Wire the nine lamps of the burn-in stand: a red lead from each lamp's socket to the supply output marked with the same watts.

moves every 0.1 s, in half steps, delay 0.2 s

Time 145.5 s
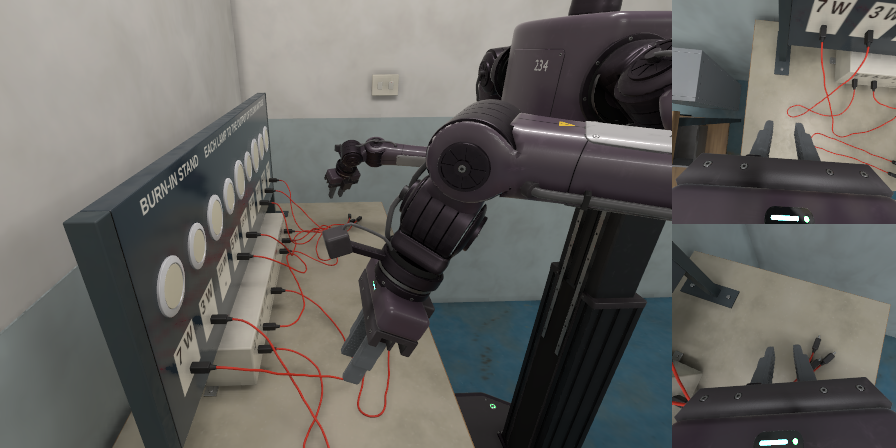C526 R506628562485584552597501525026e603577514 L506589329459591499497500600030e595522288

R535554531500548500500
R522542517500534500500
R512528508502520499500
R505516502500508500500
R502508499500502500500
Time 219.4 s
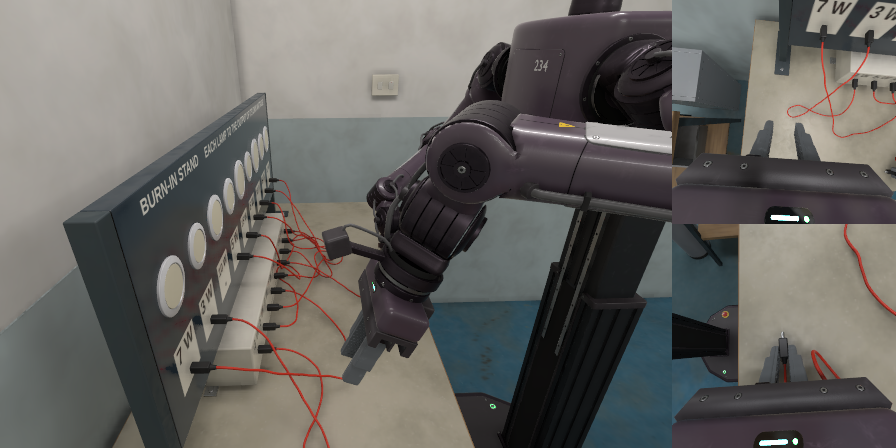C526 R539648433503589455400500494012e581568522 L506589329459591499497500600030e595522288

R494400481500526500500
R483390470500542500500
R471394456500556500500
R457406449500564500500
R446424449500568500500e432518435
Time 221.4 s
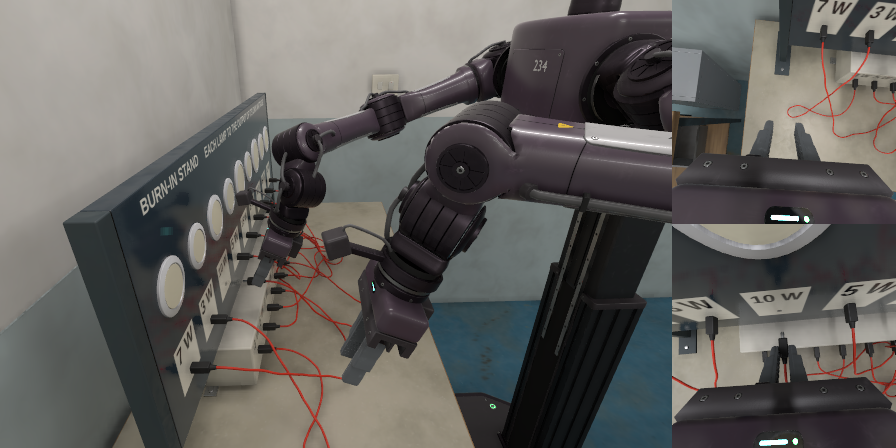C526 R459607400455589499498499600012e531537465 L506589329459591499497500600030e595522288

hold
hold
hold
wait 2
R506500504
hold
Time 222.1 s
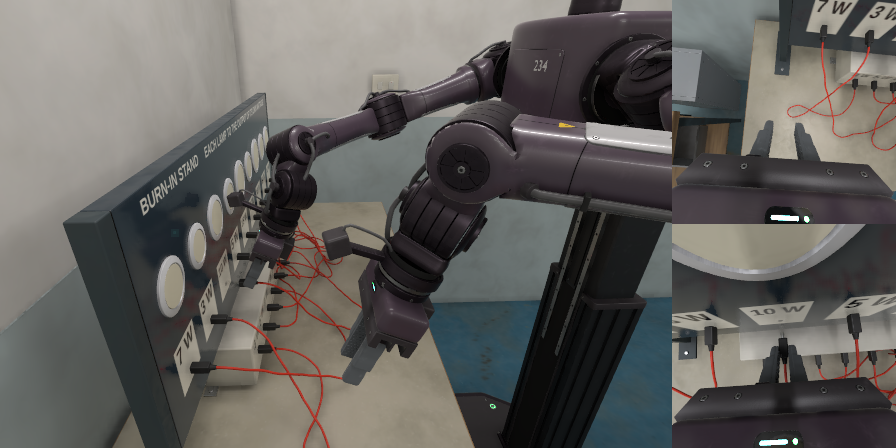C526 R458607400455589499497500600012e531537464 L506589329459591499497500600030e595522288

hold
hold
R497498497
R488498496
R482498499
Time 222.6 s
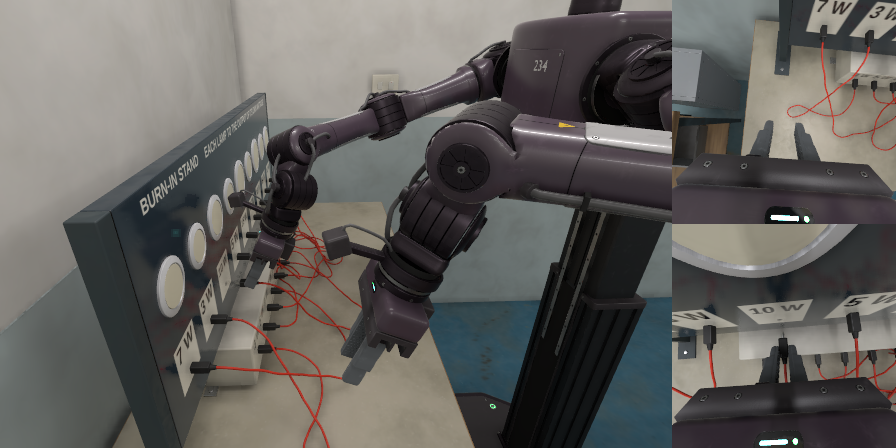C526 R458607399455589499497500600012e531537464 L506589329459591499497500600030e595522288

R478498500
R477498503
R477498503
R474498500
R472498501
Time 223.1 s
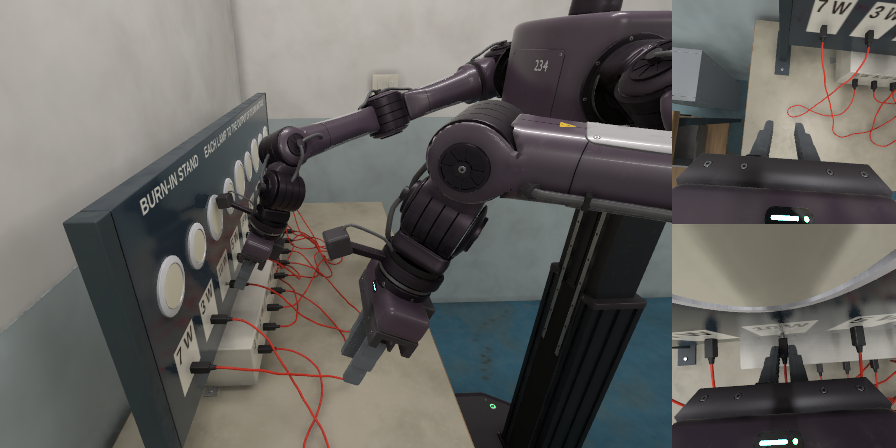C526 R453607399456590499497500600012e531535458 L506589329459591499497500600030e595522288

R477500501
hold
R490500502
R499500503
R501500502
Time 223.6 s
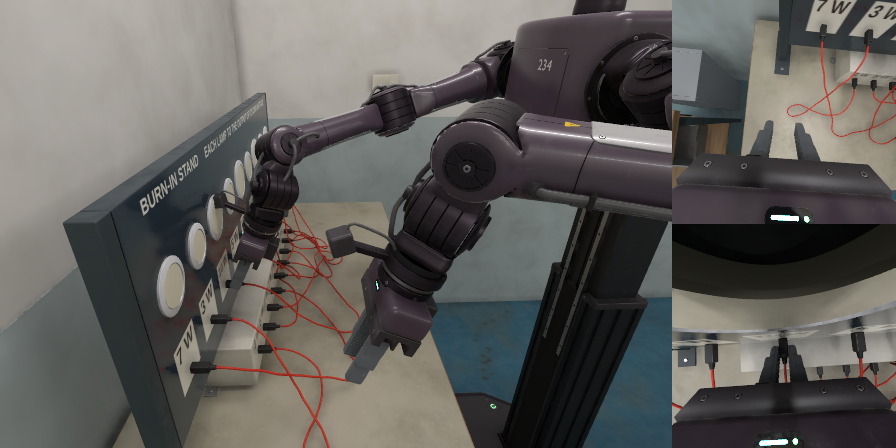C526 R452607399457590499497499600012e532534455 L506589329459591499497500600030e594523288

hold
hold
hold
R503498503500500500500
hold
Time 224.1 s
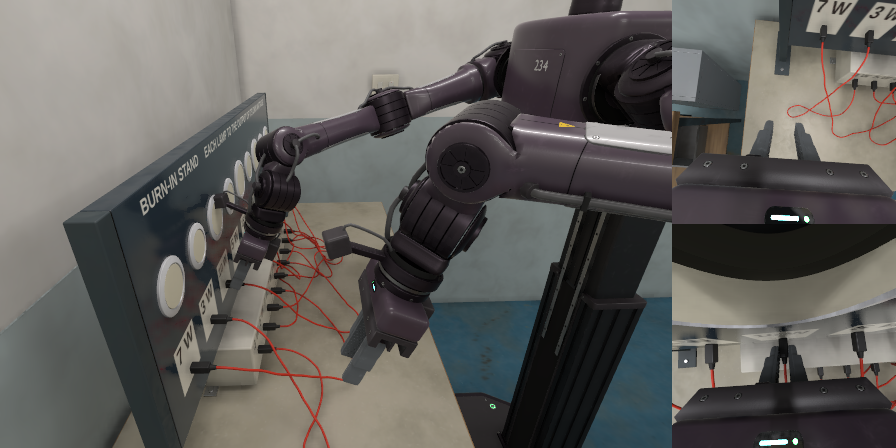C526 R452607399456590499497500600012e531534457 L506589329459591499497500600030e595522288

hold
hold
hold
hold
hold
hold
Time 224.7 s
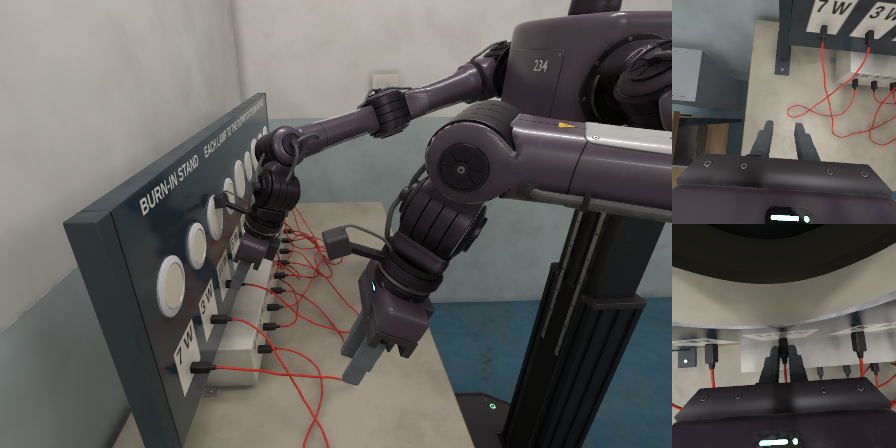C526 R452607399456590499497500600012e531534458 L506589329459591499497500600030e595522288

R505496502500500500518
hold
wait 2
R504498505
hold
hold
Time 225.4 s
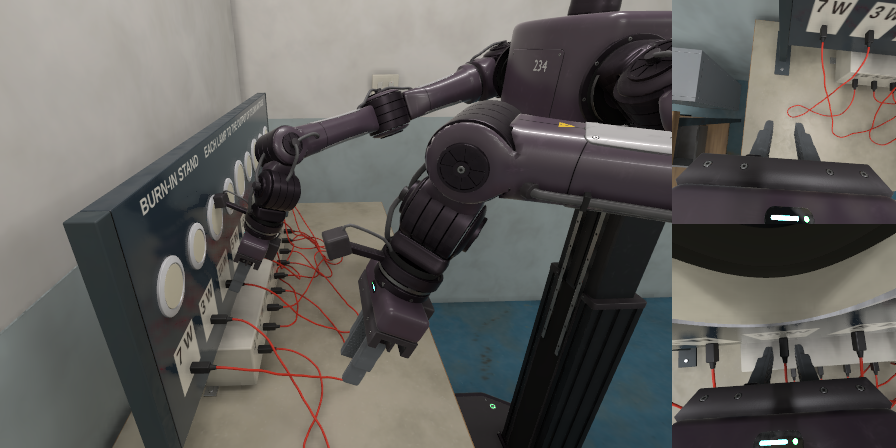C526 R452607399456590499497499600030e531534458 L506589329459591499497500600030e595522288

R519488503499500503500
R541474505
R565466516
R586462533
R593462552499500503500
